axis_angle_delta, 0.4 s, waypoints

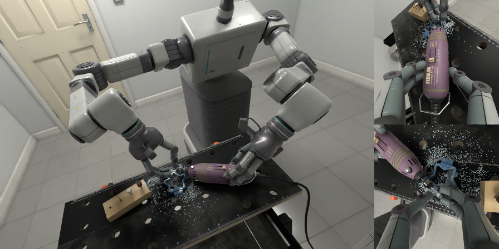R 624 -434 30, 20 33 -92, 22 -93 -29, 14, tips 0 -16 146, 12 14 147, -12 15 147. L 717 -284 35, -10 -73 -68, -78 48 -40, 42, tips 0 30 145, 12 -28 146, -12 -30 146. Camera 988 -438 466, -76 17 -63, 34 93 -16

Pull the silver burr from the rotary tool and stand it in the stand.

right position: 0.0 0.0 0.0; gripper: 0.1; thumb: 0.0 0.7 0.0; index: 0.0 -0.5 0.0; middle: 0.0 -0.6 0.0
left position: 0.0 0.0 0.0; gripper: 2.7; thumb: 0.0 -2.2 -0.7; index: 0.0 1.6 -0.4; middle: 0.0 1.7 -0.5
